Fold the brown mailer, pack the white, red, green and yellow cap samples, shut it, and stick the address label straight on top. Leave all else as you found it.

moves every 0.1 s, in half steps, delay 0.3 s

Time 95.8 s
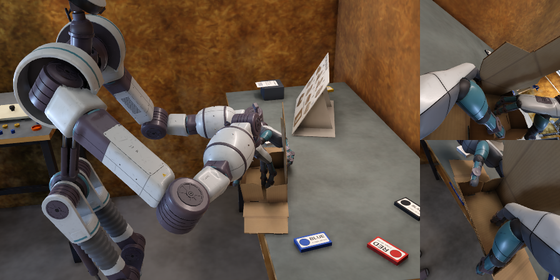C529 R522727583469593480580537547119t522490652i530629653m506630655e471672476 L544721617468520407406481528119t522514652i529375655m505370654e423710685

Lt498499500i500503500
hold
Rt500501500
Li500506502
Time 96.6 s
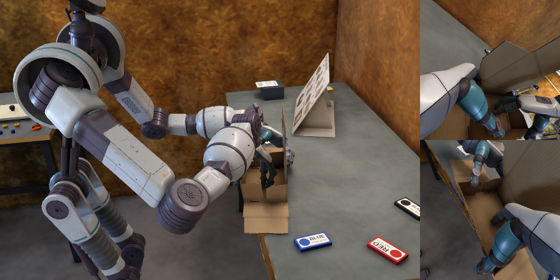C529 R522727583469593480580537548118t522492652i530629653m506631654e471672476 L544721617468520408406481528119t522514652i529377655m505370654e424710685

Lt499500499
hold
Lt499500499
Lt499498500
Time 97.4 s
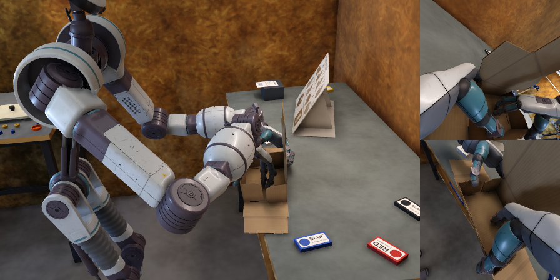C529 R522727583469593480580537548118t522492652i530629653m506630654e471672476 L544721617468520407406481528118t522512651i530378655m505370654e424710685

Rt500496500
Rt500495500
hold
Rm500510500 Li500507501
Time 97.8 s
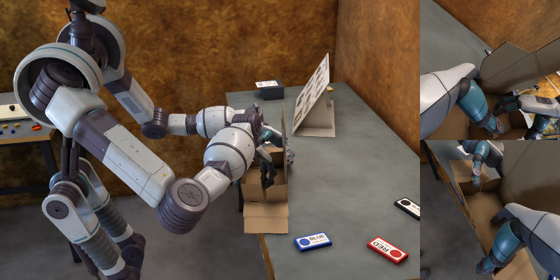C529 R523727583469593480580537548118t522491652i530629653m506630654e471672476 L544721617468520407406480528114t522508652i530379656m505370654e424710685

hold
Rt500501500 Li499506501
Li499507501
Rt499501500 Li499506501
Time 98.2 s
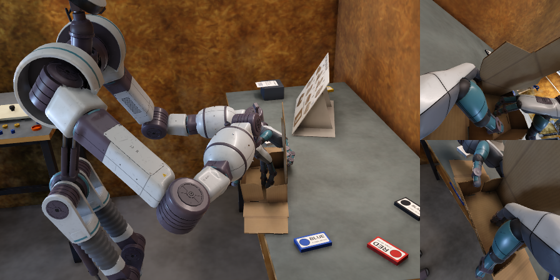C529 R522727583469593480580537548119t522485652i530629653m506630654e471672476 L544721617468520407406480528113t522507652i530379656m505370654e424710685

Rt499500500 Lt498500500i500508502
Li500509502
hold
Li500507501
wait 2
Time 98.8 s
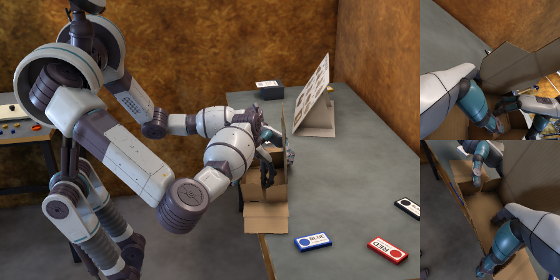C529 R522727583469593480580537548119t521486652i530629653m506630655e471672476 L544721617468520407406481528113t522508652i529379656m505370654e424710685

Rm499511500 Lt499500500i500508502
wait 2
Li500507501
Rt500501500m500511499 Li500506501
Li500505501
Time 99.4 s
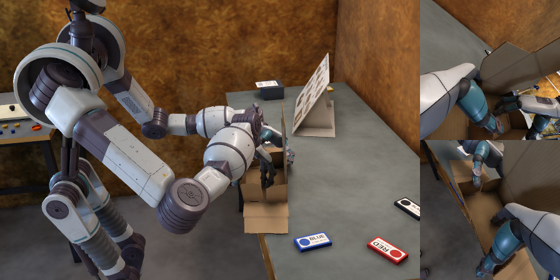C529 R522727583469593481580536548119t521486652i530629653m506630655e471672476 L544721617468520407406480528113t522508652i530379656m505370654e424710685

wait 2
Rm500512498
Rt500500499 Li500505501
Rt500501499
Rt500499500
hold
Lt500499500i500504501
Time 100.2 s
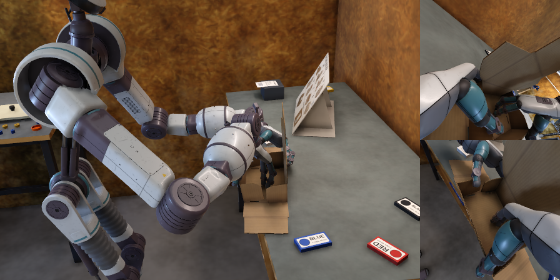C529 R522727583469593481580536548119t522487652i530629653m506630654e471672476 L544721617468520407406480528114t522508652i530379656m505370654e424710685

hold
hold
Rm499511499 Lt500501500
L502506499
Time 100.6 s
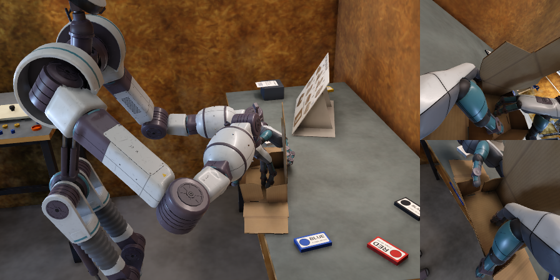C529 R522727583469593480580537548119t522485651i530629653m506631654e471672476 L544721617468520407406481528113t522508652i530378656m505370654e423710685

Rt500501500 L506510499t499501500i499504500
L509518500t499499500
Rt500502500 L509528500t499499500i499502500
Rt500500501 L504534500i499504501
L502532499t494499500
Lt490501499i500505501
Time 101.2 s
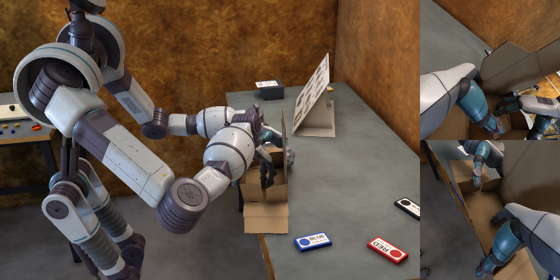C529 R522727583469593480580537548119t522486651i530629653m506631654e471672476 L545722617468520407406481528114t524509652i529381656m505370654e424710684

L497520499t486501499i500503501
L497518499t484502499
L497518499t482502499i500501500
Lt480502498i500499499
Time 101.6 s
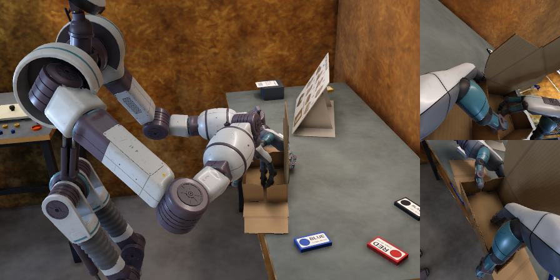C529 R522727583469593481580537548119t522486652i530629653m506631654e471672476 L546725617468520408406479528109t533506653i529382656m505370654e426710683

Rm500510499 Lt478502498i500498499
Lt476502498i500497499
Lt476503498
Rm500510500 Lt474502497i499501500
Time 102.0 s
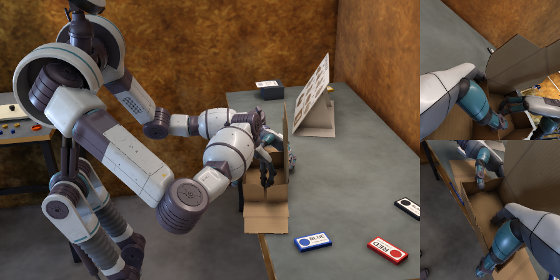C529 R522727583469593481580536548119t522487652i530629653m506631654e471672476 L546725617467520408407478528108t534504653i530382656m505370654e426710684

Lt472502496i499502501
Lt471502496i499503501
Lt472503496i500504501
L493520499i500505501
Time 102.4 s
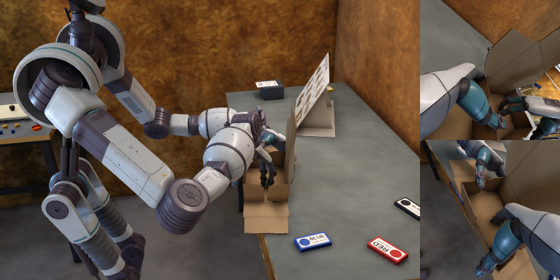C529 R522727583469593481580536548119t522486652i530629653m506631654e471672476 L546725617467520408407477528109t531503653i530379655m505370654e426710684

Lt473503495i500505501
hold
Lt472503495i501504501
Lt473503495i501503501
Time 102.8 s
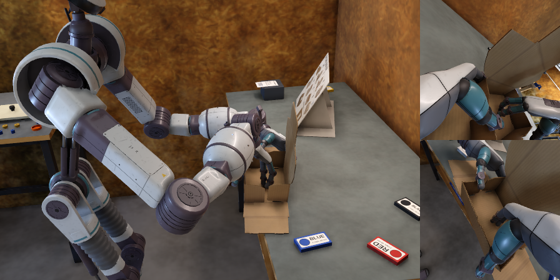C529 R522727583469593481580536548119t522486652i530629653m506630654e471672476 L546725617467521408407476528106t526501654i529381656m505370654e427709684

Lt474503495
Rm499511500 Li501500500
Lt475503495i501499499
Lt475504496i500498499
Rm499511499 Lt476504496i500499500
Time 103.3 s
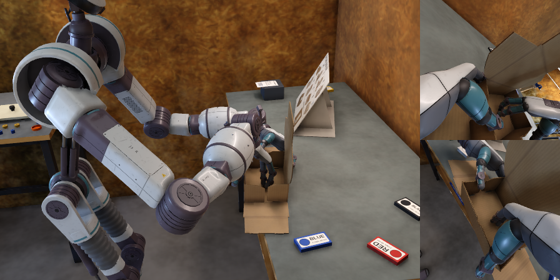C529 R522727583469593481580536548119t522486652i530629653m506630654e471672476 L546725617467521408407476528104t524501654i530383657m505370654e427709684

Li500502501
Lt477504496
Li500501500
hold
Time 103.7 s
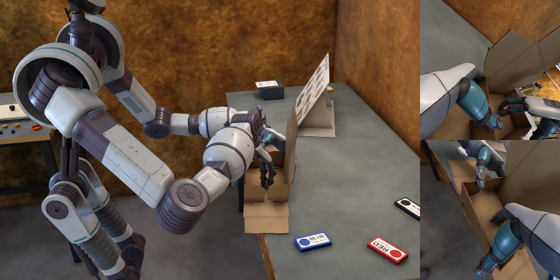C529 R522727583469593481580536548119t522486652i530629653m506630655e471672476 L546725617467521408407476528106t525501654i530379656m505370654e427709684

Li499499499
Li499501500
Rm499511498 Li499502501
Li499504501
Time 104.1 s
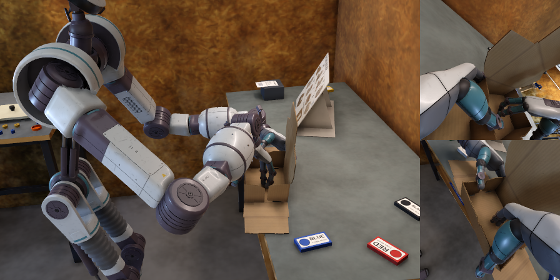C529 R522727583469593481580536548119t522486652i530629653m506630655e471672476 L546725617467521408407476528106t525501654i530380656m505370654e427709684

Li500503501
Li500501500
hold
Li500499500
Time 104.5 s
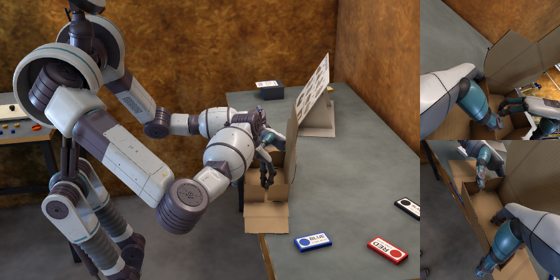C529 R522727583469593481580537548119t522486652i530629653m506631654e471672476 L546725617467521408407477528106t525501654i529380656m505370654e427710684

hold
hold
Li500501500
Li500500499
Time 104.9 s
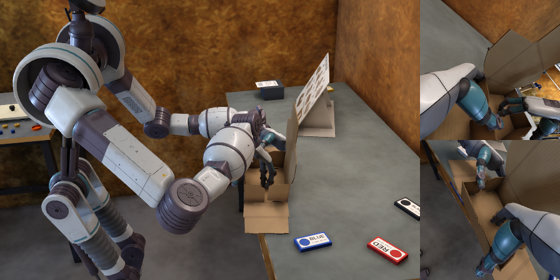C529 R522727583469593480580537548119t522486652i530629653m506631654e471672476 L546724617467521408407477528107t525501654i529378656m505370654e427710684

Rm498510500
hold
hold
Li500502501
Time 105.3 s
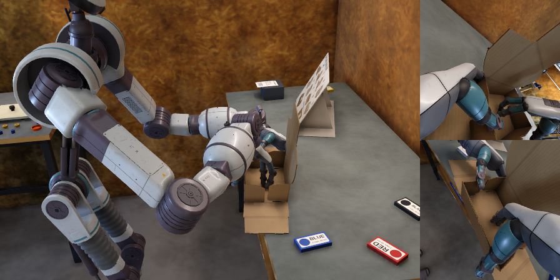C529 R522727583469593480580537548119t522486652i530629653m506631654e471672476 L546724617467521408407477528107t525501654i529378655m505370654e427710684

Li500503501
Li500505501
Li500505501
Rm499510499 Li500505501
Lt477503496i500504501
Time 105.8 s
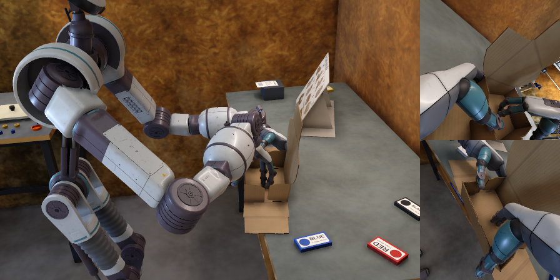C529 R522727583469593481580537548119t522486652i530629653m506630654e471672476 L546725617467521408407477528108t525502654i529378655m505370654e427709684

Li500504501
Li500504501
hold
Li500504501
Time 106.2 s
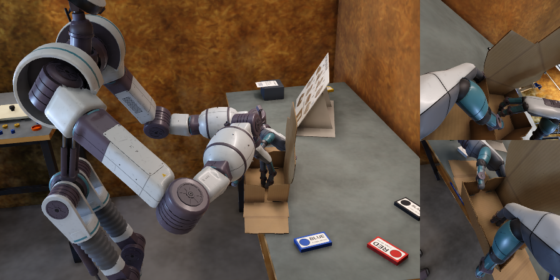C529 R522727583469593481580537548119t522486652i530629653m506630654e471672476 L546725617467521408407477528106t525502654i529381656m505370654e427710684

hold
hold
Li501502500
Lt477504496
